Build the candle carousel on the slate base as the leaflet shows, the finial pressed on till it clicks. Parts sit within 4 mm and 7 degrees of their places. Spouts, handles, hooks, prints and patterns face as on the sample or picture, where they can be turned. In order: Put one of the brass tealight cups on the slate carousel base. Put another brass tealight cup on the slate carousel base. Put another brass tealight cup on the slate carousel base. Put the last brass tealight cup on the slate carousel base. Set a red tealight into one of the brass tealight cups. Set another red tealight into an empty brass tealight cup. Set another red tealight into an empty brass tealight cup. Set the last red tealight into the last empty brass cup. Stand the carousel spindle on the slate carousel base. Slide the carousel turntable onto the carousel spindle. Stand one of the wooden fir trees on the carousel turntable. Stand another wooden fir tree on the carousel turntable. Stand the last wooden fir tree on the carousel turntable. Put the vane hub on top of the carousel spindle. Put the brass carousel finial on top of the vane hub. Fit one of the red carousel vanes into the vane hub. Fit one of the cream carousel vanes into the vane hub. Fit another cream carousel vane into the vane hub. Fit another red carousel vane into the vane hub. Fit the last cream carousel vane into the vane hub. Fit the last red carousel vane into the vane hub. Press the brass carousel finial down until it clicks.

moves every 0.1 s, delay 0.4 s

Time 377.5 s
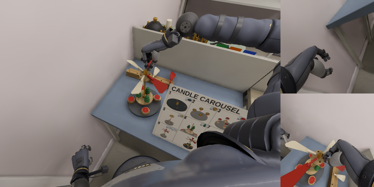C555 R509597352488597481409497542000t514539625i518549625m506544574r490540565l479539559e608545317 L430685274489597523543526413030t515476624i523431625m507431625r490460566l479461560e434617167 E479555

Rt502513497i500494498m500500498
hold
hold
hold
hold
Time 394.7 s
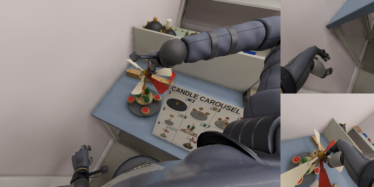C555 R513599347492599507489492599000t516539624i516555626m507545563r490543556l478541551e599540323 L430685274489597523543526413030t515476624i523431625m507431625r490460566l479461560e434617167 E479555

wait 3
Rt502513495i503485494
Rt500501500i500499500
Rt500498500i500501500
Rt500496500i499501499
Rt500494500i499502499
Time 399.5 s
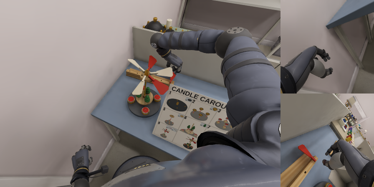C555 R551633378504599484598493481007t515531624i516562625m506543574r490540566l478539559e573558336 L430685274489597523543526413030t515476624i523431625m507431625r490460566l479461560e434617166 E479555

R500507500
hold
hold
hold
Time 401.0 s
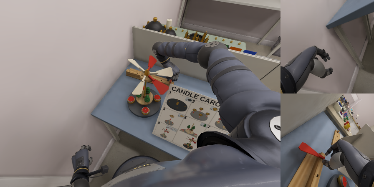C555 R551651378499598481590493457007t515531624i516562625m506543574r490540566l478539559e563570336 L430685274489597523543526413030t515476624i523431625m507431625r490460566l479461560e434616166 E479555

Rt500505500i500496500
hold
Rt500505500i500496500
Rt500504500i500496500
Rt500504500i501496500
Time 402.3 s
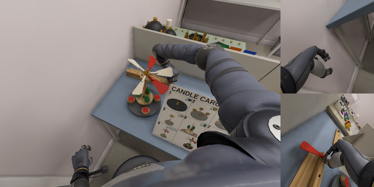C555 R551652378499598482590493457000t515537624i516556625m506544572r490540564l479539558e563570336 L430685274489597523543526413030t515476624i523431625m507431625r490460566l479461560e434616166 E479555

R499459500500485500500m500500497r500500497l500500498e518470499
R498458499500482500500e514464500
R497458499499481500500t501507498m500500497r500501498l500501498e512465499
R497459499499481500500e510466497
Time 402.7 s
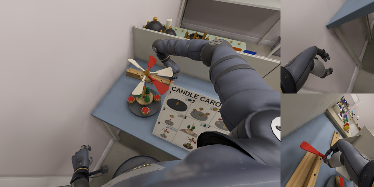C555 R551641379500598482592493462000t515538624i516556625m506544569r490540560l479540554e569563336 L430685274489597523543526413030t515476624i523431625m507431625r490460566l479461560e434616166 E479555

R496459499499481500500m500500497e508466496
R496459499500481500500m500501498r499501499l500501499e510469494
R494458499500481500500e509474494
R493459498500481500500e509476493
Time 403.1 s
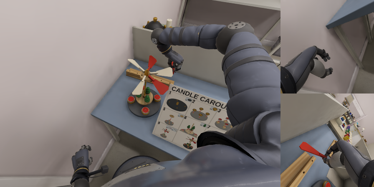C555 R550623378504598482599493487000t515538624i516556625m507544565r490541558l479541552e575549336 L430685274489597523543526413030t515476624i523431625m507431625r490460566l479461560e435617167 E479555

R491459498500481500500r500502499
R488460498500481500500e504477493
R486461498500481500500e500472492
R482465497500481500500e497474493
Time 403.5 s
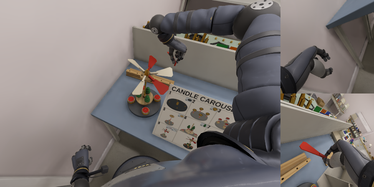C555 R549608378509598484599493512000t515538624i516556625m507545563r490542557l478542551e578539334 L430685274489597523543526413030t515476624i523431625m507431625r490460566l479461560e434616167 E479555

R476469496500482500500
R471478495500483499500
R466489494500483500500
R462496494500482500500
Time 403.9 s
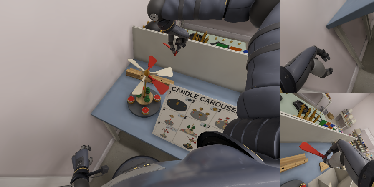C555 R544590377513598487592493540000t515538624i516556625m507545563r490543556l478542551e580528330 L430685274489597523543526413030t515476624i523431625m507431625r490460566l479461560e434616166 E479555

R460499493500481500500e480493503
R459500492500481500500e479493503
R459500491500481500500e480495503
R459500490500481501500e481497503
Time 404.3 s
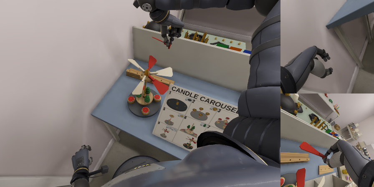C555 R532581376516598491578493562000t515538624i516556625m507545563r490543556l478542551e576522330 L430685274489597523543526413030t515476624i523431625m507431625r490460566l479461560e434616167 E479555

R460500488500481501500e482497502
R464500483500482500500e484496501
R468500479500482500500e488496500
R476499475500483501500e495496499
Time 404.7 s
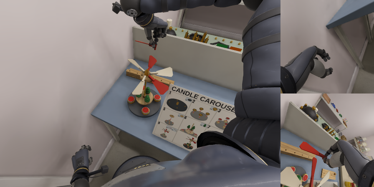C555 R515581372519598496557492582000t515538624i516556625m507545563r490543556l478542551e568519331 L430685274489597523543526413030t515476624i523431625m507431625r490460566l479461560e434616167 E479555

R489499472500485501500e504496497
R500501469500485500500e514496496
R509505466499484500500e521499496
R512511469499483500500e523502497
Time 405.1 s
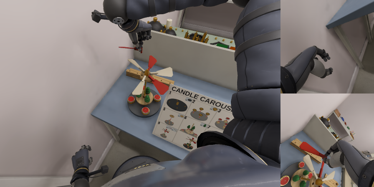C555 R499581366519598501533492594000t515538624i516556625m507545563r490543556l478542551e561518332 L430685274489597523543526413030t515476624i523431625m507431625r490460566l479461560e434616166 E479555

R510518475499484500500
R506522483500487500500
R503522491500491500500e509518505
R501517497499494500500e506515504
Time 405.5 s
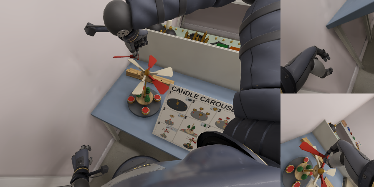C555 R498581353518598506510492599000t515538624i516556625m507545563r490543556l478542551e565516330 L430684274489597523543526413030t515476624i523431625m507431625r490460566l479461560e434616166 E479555

hold
R500501500
hold
hold
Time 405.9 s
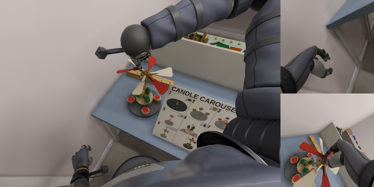C555 R500590345517598509490492599000t515538624i516556625m507545563r490543556l478542551e571521331 L430685274489597523543526413030t515476624i523431625m507431625r490460566l479461560e434617167 E479555

R500500500
hold
hold
hold
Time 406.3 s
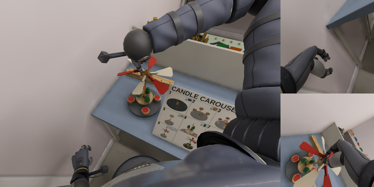C555 R501592345516598509488493599000t515538624i516556625m507545563r490543556l478542551e572522331 L430684274489597523543526413030t515476624i523431625m507431625r490460566l479461560e434616167 E479555

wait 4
R502501500501501502500
R503503499501502504500
R503504499501502504500
R503504499501501504500
R502504500
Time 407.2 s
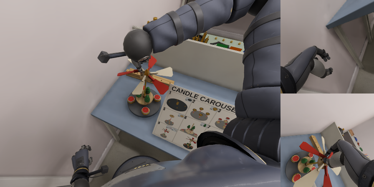C555 R501592345516598509488493599000t515538624i516556625m507545563r490543556l478542551e572522331 L430685274489597523543526413030t515476624i523431625m507431625r490460566l479461560e434616166 E479555

R501504500
R500503500
R500503500
R499503500
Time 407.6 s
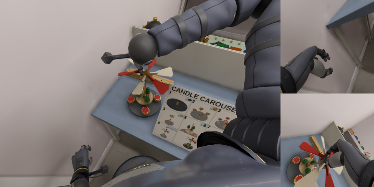C555 R502593345510599510491491599000t515538624i516556625m507545563r490543556l478542551e575524331 L430685274489597523543526413030t515476624i523431625m507431625r490460566l479461560e434616166 E479555

R499503500
R499503500
R500503500t502507498
hold
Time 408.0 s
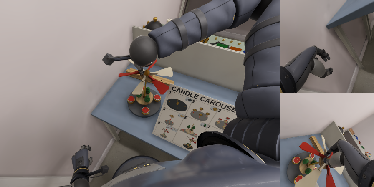C555 R502595345510599510491491599000t515538624i516556625m507545563r490543556l478542551e575525331 L430685274489597523543526413030t515476624i523431625m507431625r490460566l479461560e434616166 E479555

hold
hold
Rt502514495i502486495m500500501r500499501l500500501
R500501500t503523490i504478489
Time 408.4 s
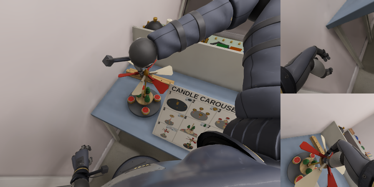C555 R502596345510599510491491599000t515538624i516556625m507545563r490543556l478542551e574526332 L430685274489597523543526413030t515476624i523431625m507431625r490460566l479461560e434616167 E479555

R500502500t503526488i505475487
R500503500500500501500t503526488i505475487m500500499r500501499
R501503500l500500499
R501504500500500501500
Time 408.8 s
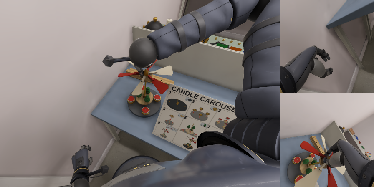C555 R502596345510599510491491599000t516538624i516556625m507545564r490543556l478542551e574526332 L430685274489597523543526413030t515476624i523431625m507431625r490460566l479461560e434616167 E479555

R501503500
hold
hold
hold
